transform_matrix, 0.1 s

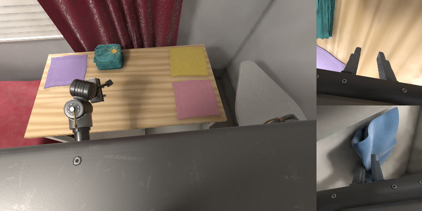R 206 -175 722, 26 55 -79, 0 82 57, 10. L 509 260 960, 47 0 -88, -88 -9 -46, 35. Base. Camera 109 -6 1616, 40 -4 -91, -9 -100 0
right matrix: -0.964 -0.002 0.264 0.206 0.149 0.821 0.551 -0.175 -0.218 0.570 -0.792 0.722; gripper: 0.010
left matrix: 0.084 -0.880 0.467 0.509 -0.996 -0.094 0.002 0.260 0.042 -0.465 -0.884 0.960; gripper: 0.035
base: 0.000 0.000 0.000

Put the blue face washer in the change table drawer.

right matrix: -0.965 0.000 0.261 0.206 0.119 0.889 0.442 -0.179 -0.232 0.458 -0.858 0.720; gripper: 0.032
left matrix: 0.084 -0.880 0.467 0.509 -0.996 -0.093 0.002 0.260 0.042 -0.465 -0.884 0.960
